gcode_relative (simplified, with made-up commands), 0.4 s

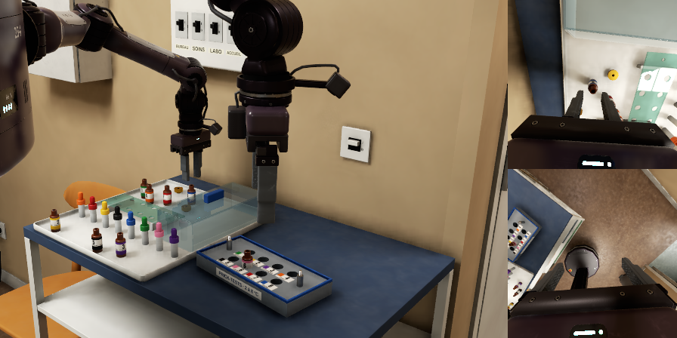R 505 -199 355, 0 0 -100, 0 -100 0, 110. L 370 650 93, 0 0 -100, -68 -74 0, 33. Base. Camera 452 -897 620, 6 95 -31, 100 -5 2

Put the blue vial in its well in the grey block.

T2 G91 G1 X-0.7 Y-1.7 Z-22.4
